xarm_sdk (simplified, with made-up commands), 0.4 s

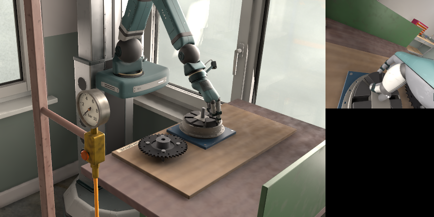R 582 -77 90, 13 21 -97, 88 -48 1, 21, tips 15 22 125, 15 72 126, 6 44 68. Base. Camera 1346 -1220 705, -61 69 -40, 74 68 4
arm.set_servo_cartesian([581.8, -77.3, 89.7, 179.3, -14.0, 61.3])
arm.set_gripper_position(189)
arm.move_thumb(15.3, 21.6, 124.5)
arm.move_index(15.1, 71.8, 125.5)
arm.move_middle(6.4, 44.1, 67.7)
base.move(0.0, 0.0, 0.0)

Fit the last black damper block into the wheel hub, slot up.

arm.set_servo_cartesian([581.2, -77.0, 86.6, 179.4, -14.0, 61.3])
arm.set_gripper_position(253)
arm.move_thumb(15.4, 17.1, 124.5)
arm.move_index(15.1, 75.7, 125.6)
arm.move_middle(6.4, 44.0, 67.4)
base.move(0.1, 0.0, 0.0)
